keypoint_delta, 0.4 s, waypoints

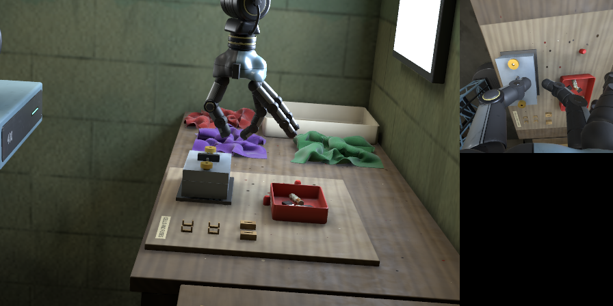R 40 377 1636, 0 100 1, 99 0 -16, 20, tips 0 -23 176, 30 125 157, 0 21 178, -30 124 157. Camera 1326, 2 26 97, 100 -7 0

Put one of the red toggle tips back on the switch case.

R604513532497501502506501500t500499500i500500500m500501500r500500500
